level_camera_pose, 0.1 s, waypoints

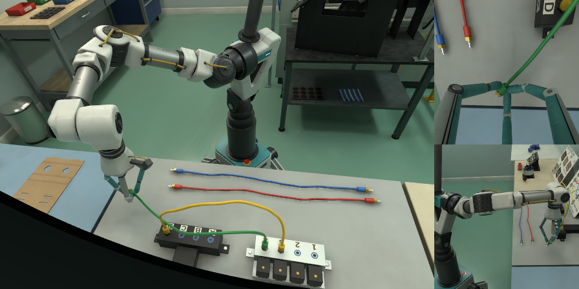R -307 638 458, -11 99 7, -66 -2 -75, 8, tips 0 -16 199, 3 6 196, -6 5 197. Base. Camera 712, -6 70 71, 100 8 0
R423659365489599507434498425008t500500500i500500500m500500500 B500500500

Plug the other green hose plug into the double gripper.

R446649355518592464412499452035t501536484i477471482m520476487
